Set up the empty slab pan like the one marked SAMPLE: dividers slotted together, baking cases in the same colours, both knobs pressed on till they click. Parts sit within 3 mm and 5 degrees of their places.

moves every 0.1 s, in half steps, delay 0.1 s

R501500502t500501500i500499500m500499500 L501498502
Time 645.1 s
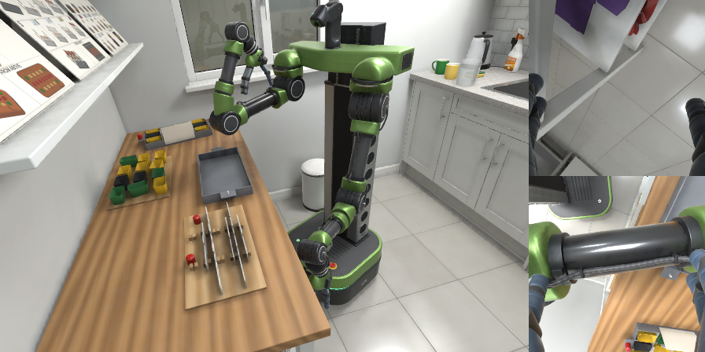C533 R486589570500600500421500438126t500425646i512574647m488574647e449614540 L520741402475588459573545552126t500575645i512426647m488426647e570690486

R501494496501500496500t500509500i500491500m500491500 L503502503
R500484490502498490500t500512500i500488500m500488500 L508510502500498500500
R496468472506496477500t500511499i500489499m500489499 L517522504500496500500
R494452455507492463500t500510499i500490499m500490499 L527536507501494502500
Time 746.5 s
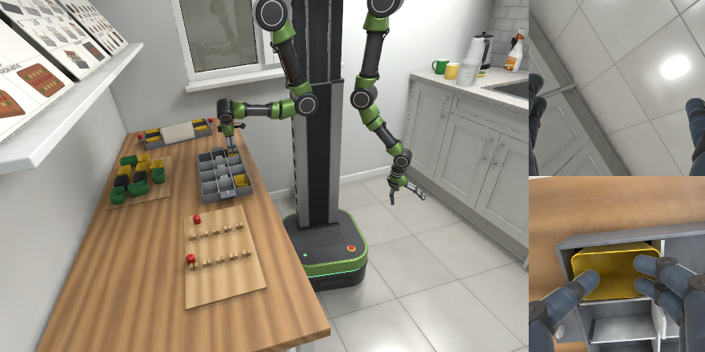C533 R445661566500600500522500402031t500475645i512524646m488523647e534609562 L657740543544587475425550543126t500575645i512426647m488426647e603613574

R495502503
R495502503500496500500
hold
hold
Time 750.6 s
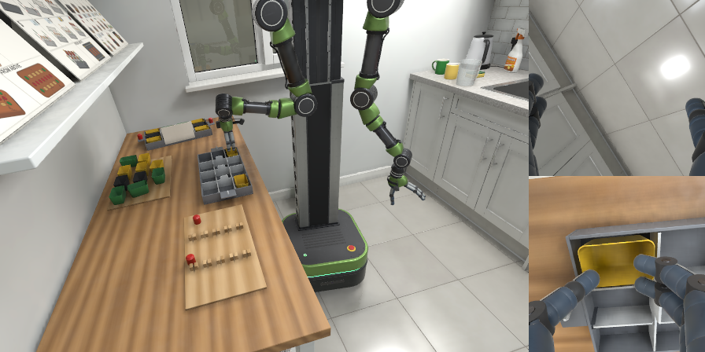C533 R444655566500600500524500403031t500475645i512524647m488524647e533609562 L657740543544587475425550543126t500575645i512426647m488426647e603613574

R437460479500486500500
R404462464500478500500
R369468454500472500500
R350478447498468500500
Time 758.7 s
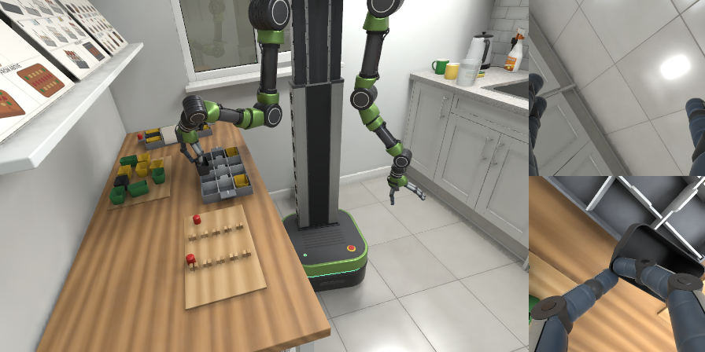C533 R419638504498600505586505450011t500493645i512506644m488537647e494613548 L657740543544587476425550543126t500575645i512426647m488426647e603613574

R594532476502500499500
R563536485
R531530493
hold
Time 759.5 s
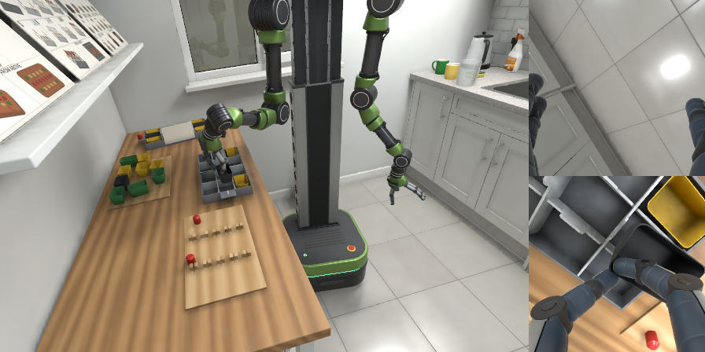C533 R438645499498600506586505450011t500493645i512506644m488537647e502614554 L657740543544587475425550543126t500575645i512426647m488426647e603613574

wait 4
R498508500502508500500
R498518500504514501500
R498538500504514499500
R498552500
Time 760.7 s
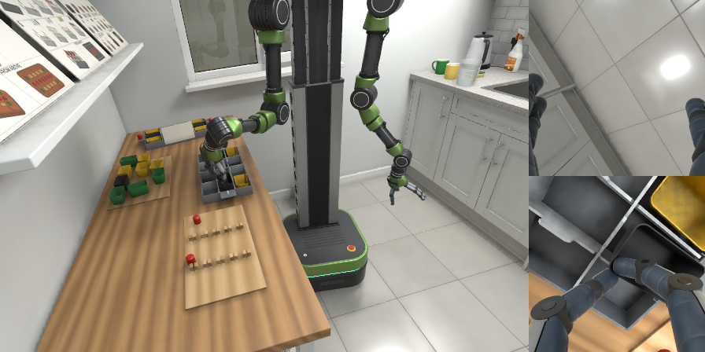C533 R438657498499600508582506444011t500493645i512506644m488537647e501614554 L657740543544587475425550543126t500575645i512426647m488426647e603613574

R501520502
hold
hold
hold
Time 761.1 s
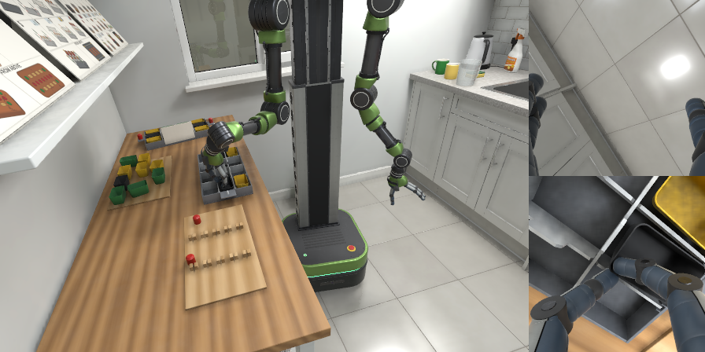C533 R438660498499600508582506444011t500493645i512506644m488537647e502614554 L657740543544587475425550543126t500575645i512426647m488426647e603613574

hold
Rt500498500i500502500
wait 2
Rt500498500i500502500
Rt500497500i500503501
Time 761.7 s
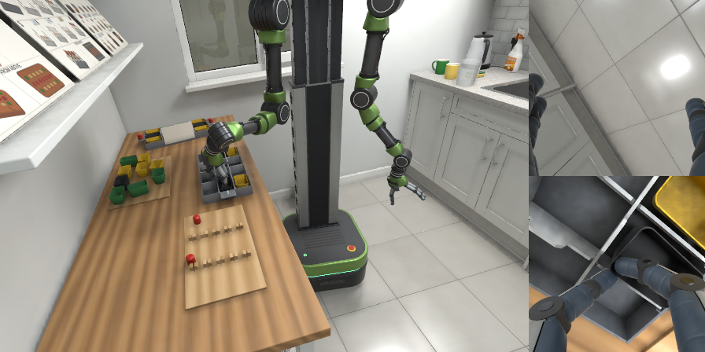C533 R438660498499600508582506444014t500491645i512507644m488537647e502614554 L657740543544587475425550543126t500575645i512426647m488426647e603613574

Ri500503501
Rt500497501i500504502
Rt500497501
hold
Rt500499500
hold
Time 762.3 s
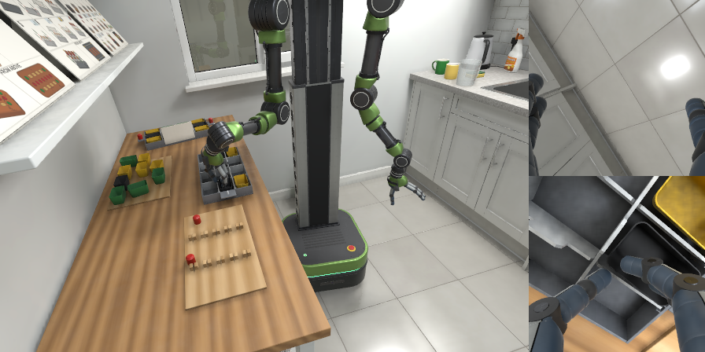C533 R438660498499600508582506444021t500486646i512512646m488537647e502614554 L657740543544587475425550543126t500575645i512426647m488426647e603613574

hold
R500480502
R500460502
R500444500
R501442502
R502458500
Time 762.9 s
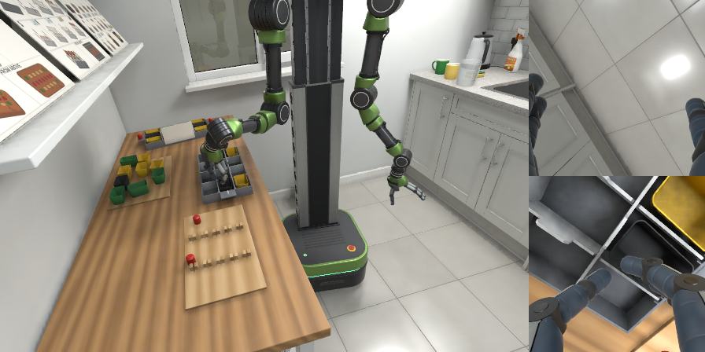C533 R438655498499600508582506444021t500486646i512512646m488537647e502614554 L657740543544587475425550543126t500575645i512426647m488426647e603613574

hold
hold
hold
R500498502
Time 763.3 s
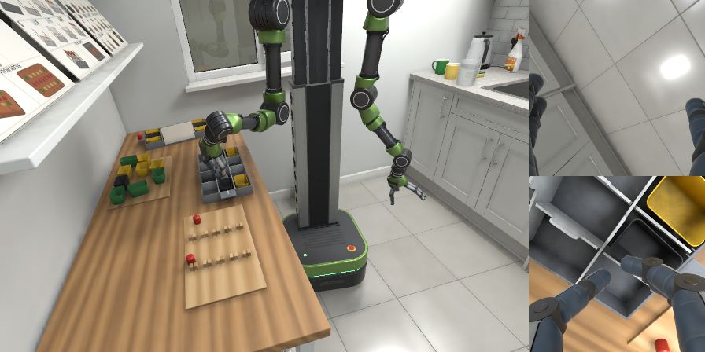C533 R438650498499600508582506444021t500486646i512512646m488537647e501614553 L657740543544587475425550543126t500575645i512426647m488426647e603613574

hold
B504498500
B515494500
B530489500
B542485500
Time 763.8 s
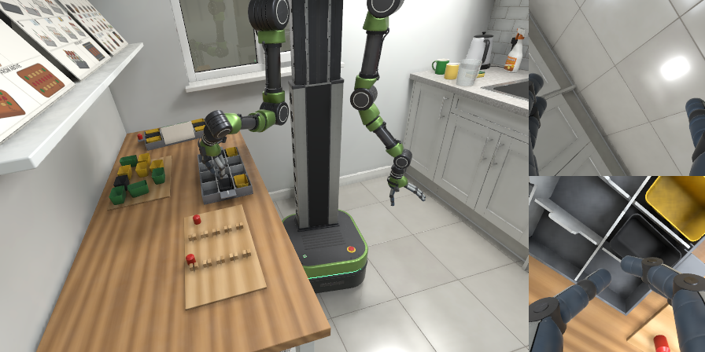C533 R437649496499600507582505444021t500486646i512512646m488537647e500614551 L656740540544586475425550542126t500575645i512426647m488426647e602613572

B548483500
B547483500
B539486500
B524491500
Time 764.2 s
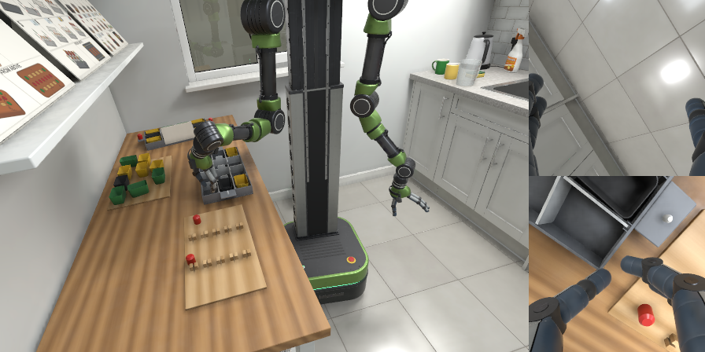C533 R431651474499600509582506444021t500486646i512512646m488537647e495614532 L651741519544587476425550543126t500575645i512426647m488426647e597613553

hold
hold
hold
hold
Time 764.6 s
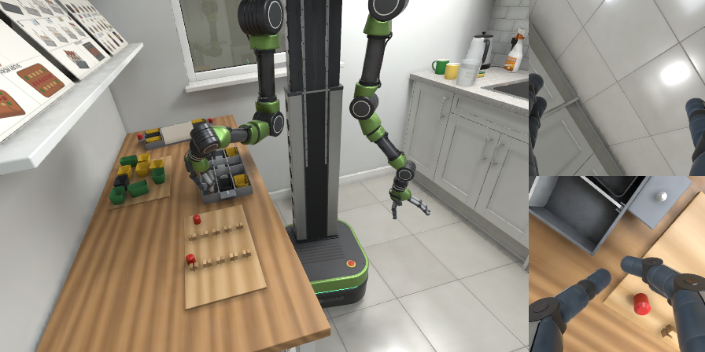C533 R430650472499600508582505444021t500486646i512512646m488537647e494614526 L650740516544586475425550543126t500575645i512426647m488426647e595613547

hold
hold
hold
hold
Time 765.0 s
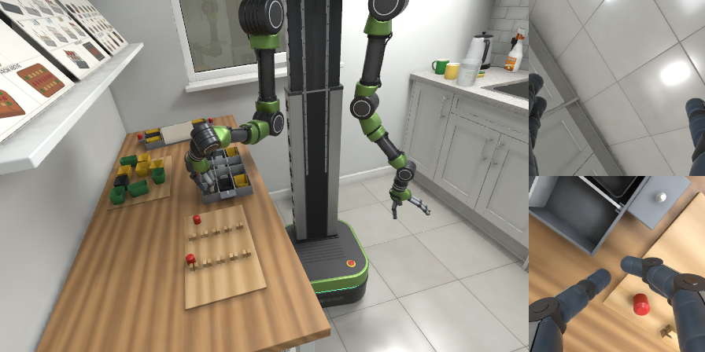C533 R430650471499600508582506444021t500486646i512512646m488537647e494614526 L650740516544587476425550543126t500575645i512426647m488426647e595613547

hold
R488496514500506500500
R471496520500514502500
R441496533498528501500
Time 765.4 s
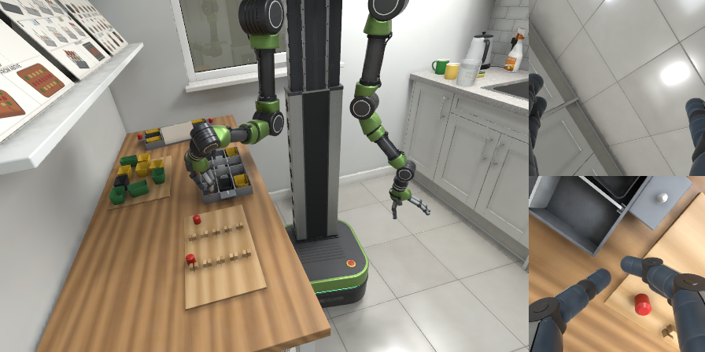C533 R430650472499600508582506442021t500486646i512512646m488537647e494614526 L650740516544587475425550543126t500575645i512426647m488426647e595613547

R415494545497540503500
R391492560495550503500
R376490571495558505500
R368490577495562503500
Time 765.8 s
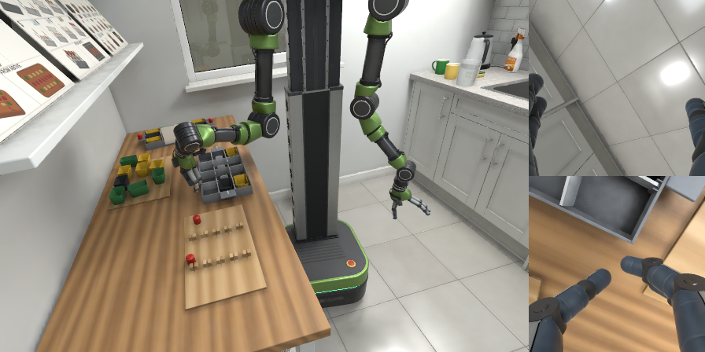C533 R413649480499600506563505423021t500486646i512512646m488537647e486613521 L650740516544587475425550543126t500575645i512426647m488426647e595613547

R366488579497564503500
R364488578497564503500
R366488579497562505500
R366488579496560507500
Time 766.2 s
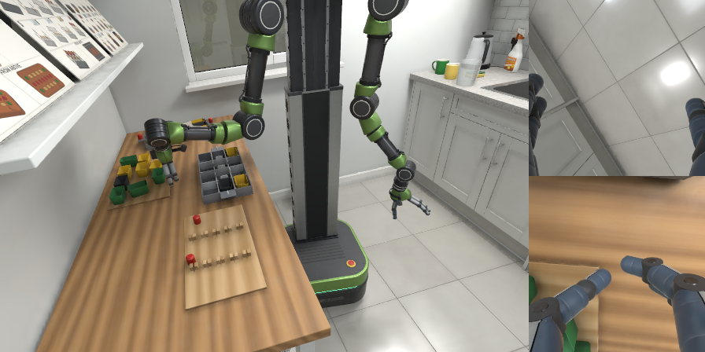C533 R390648493500600503531503405021t500486646i512512646m488537647e470609515 L650740516544586475425550543126t500575645i512426647m488426647e595613547

R368490577496558507500
R371492576494558507500
R375498573495558505500
R383506568496556501500
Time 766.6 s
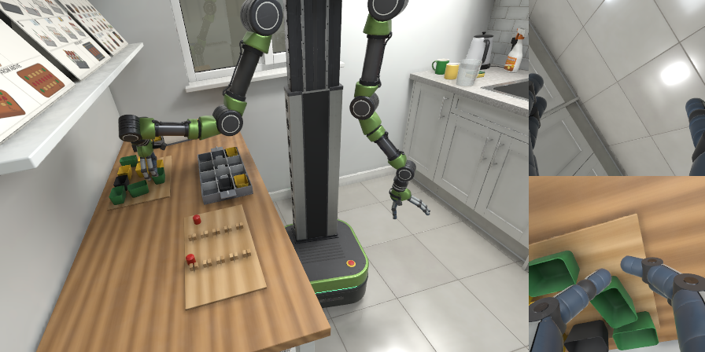C533 R371647504498600501502501400021t500486646i512512646m488537647e456603514 L650740516544586475425550543126t500575645i512426647m488426647e595613547

R397516561497552497500
R425524548499540496500
R454528530499526498500
R480522516500514500500
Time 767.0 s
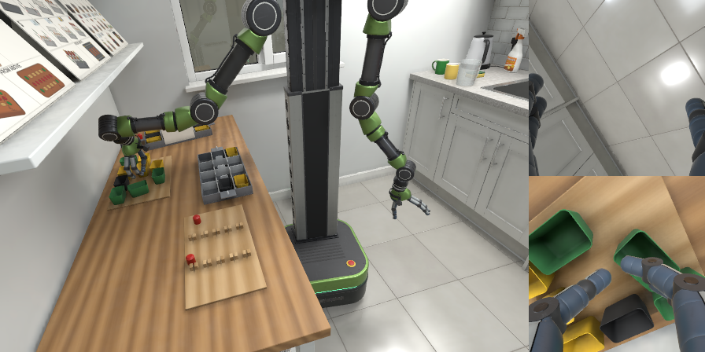C533 R354651514500600500473500404021t500486646i512512646m488537647e433588516 L650740516544586475425550543126t500575645i512426647m488426647e596613547

hold
hold
hold
hold
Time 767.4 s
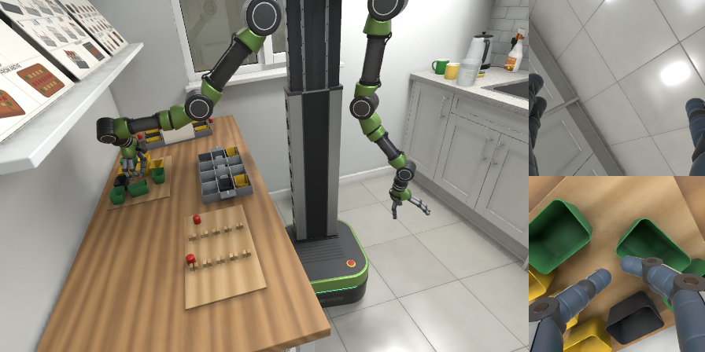C533 R353652514500600500470500404021t500486646i512512646m488537647e432586516 L650740516544586475425550543126t500575645i512426647m488426647e596613547

R501516496
R502532492
R502544492
R503542495
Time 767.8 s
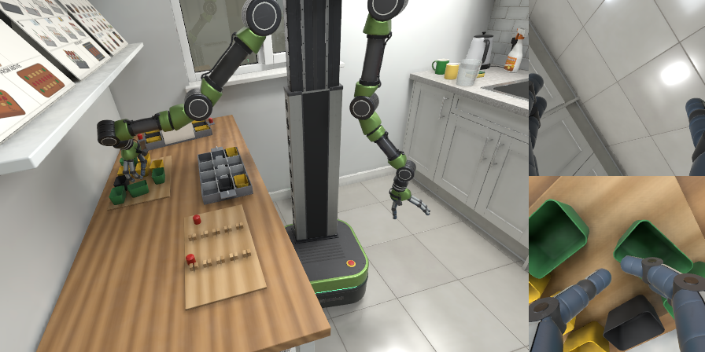C533 R353656513500600500471500404021t500486646i512512646m488537647e431585515 L650740516544586475425550543126t500575645i512426647m488426647e596613547

R502530499
hold
hold
hold
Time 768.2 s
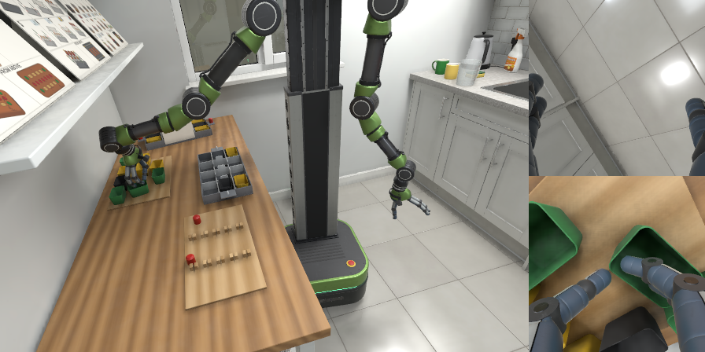C533 R353660513500600500471500404021t500486646i512512646m488537647e430584515 L650740516544586475425550543126t500575645i512426647m488426647e596613547

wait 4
R503496503
hold
hold
hold
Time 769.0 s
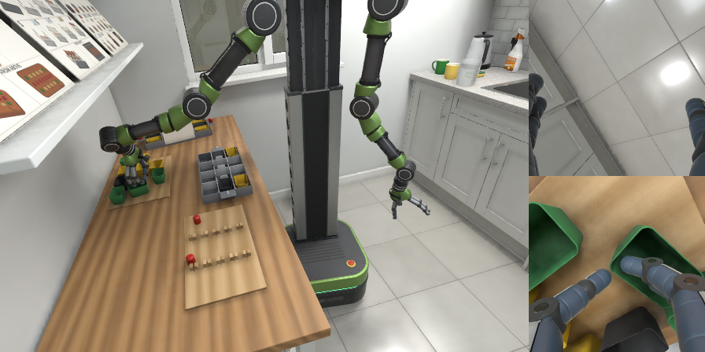C533 R353660513500600500471500404021t500486646i512512646m488537647e430585515 L650740516544586475425550543126t500575645i512426647m488426647e596613547

Rt500502500i500496498
hold
Rt500503500
Rt500503500i500496499
Rt500503500i500496499
Rt500503499i500496498
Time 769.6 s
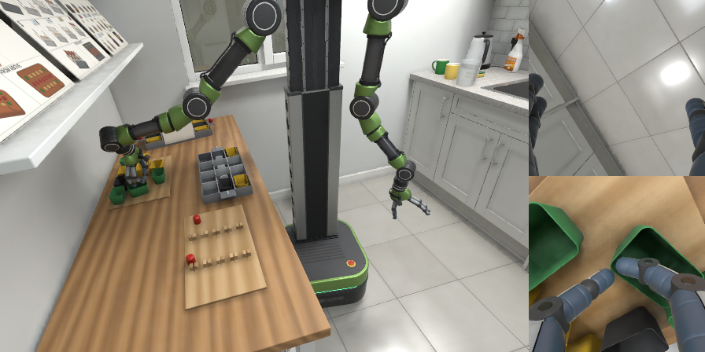C533 R353660513500600500471500404015t500490646i512507644m488537647e430585515 L650740516544586475425550543126t500575645i512426647m488426647e596613547

Ri500496498
Rt500503499i500496498
Rt500503499
Rt500504499
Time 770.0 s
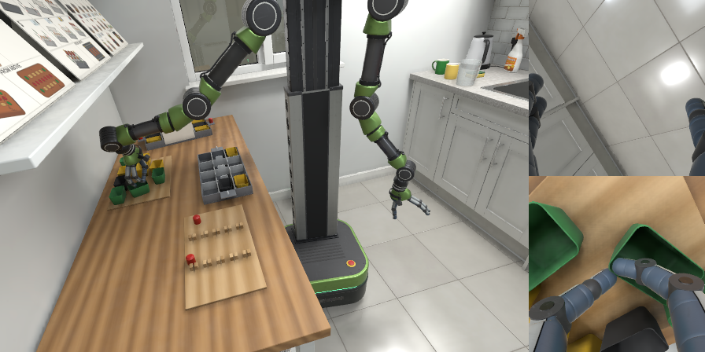C533 R353660513500600500471500404012t500491645i512505643m488537647e430585515 L650740516544586475425550543126t500575645i512426647m488426647e596613547

hold
hold
R502480500
R502458500
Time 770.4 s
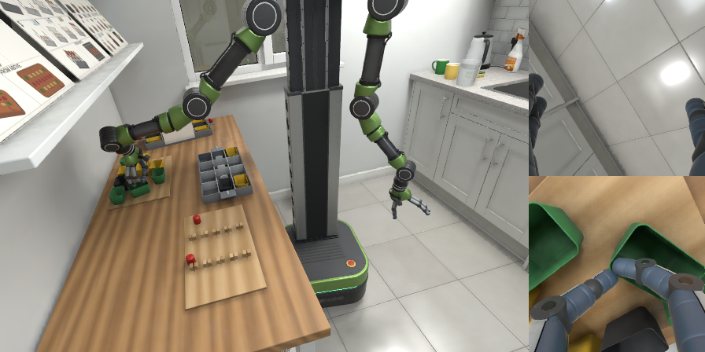C533 R353660513500600500471500404011t500492645i512505643m488537647e430585515 L650740516544586475425550543126t500575645i512426647m488426647e596613547

R504428501500496502500
R511408505499492506500
R541412516500476508500
R575428529502462509500
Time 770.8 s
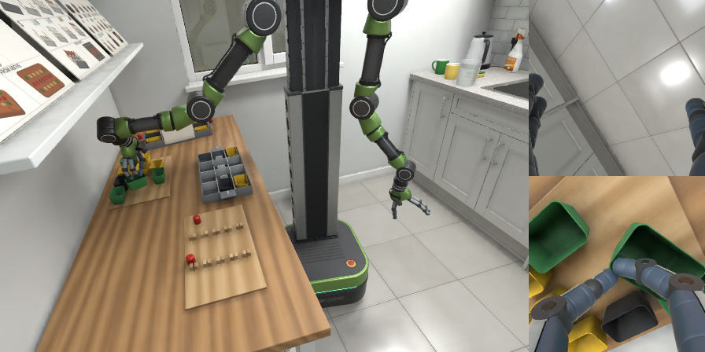C533 R353649513498600500473499404011t500493645i512505643m488537647e433588516 L650740516544586475425550543126t500575645i512426647m488426647e596613547

R611448541505452503500
R636464551505448495500
R652476560506444491500
R660488563506440491500
